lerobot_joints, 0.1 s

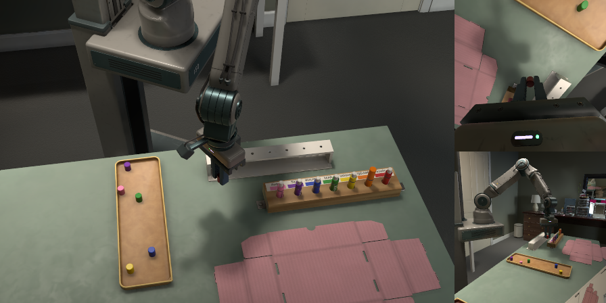R joints 20 45 -42 108 43 44 33, 368 -380 119, 0 0 -100, -88 47 0, 15. Torso joints 557. Base. Camera 659 -1085 1091, -24 61 -76, 93 37 0
{"j1.pos": 19.7, "j2.pos": 44.9, "j3.pos": -41.6, "j4.pos": 108.2, "j5.pos": 42.5, "j6.pos": 43.7, "j7.pos": 32.6, "grip.pos": 14, "t1.pos": 556.8, "forward.pos": 0.0, "left.pos": 0.0, "turn_left.pos": 0.0}

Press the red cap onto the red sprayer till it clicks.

{"j1.pos": 14.9, "j2.pos": 45.7, "j3.pos": -40.3, "j4.pos": 105.7, "j5.pos": 41.9, "j6.pos": 44.7, "j7.pos": 31.5, "grip.pos": 0, "t1.pos": 556.9, "forward.pos": 0.0, "left.pos": 0.0, "turn_left.pos": 0.0}
